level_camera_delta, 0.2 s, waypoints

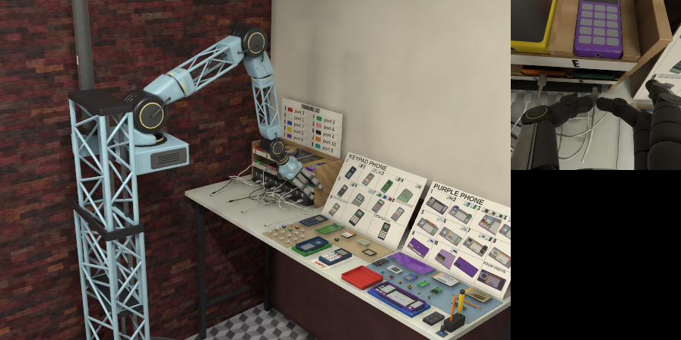R 220 958 2441, 50 80 34, 61 -4 -79, 4, tips 0 -17 158, 30 94 177, 0 11 160, -30 94 176. Camera 1063, 0 34 94, 100 -1 0

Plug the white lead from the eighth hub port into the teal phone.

R503500502500500500496t500507496i500500500m500491496r500499501
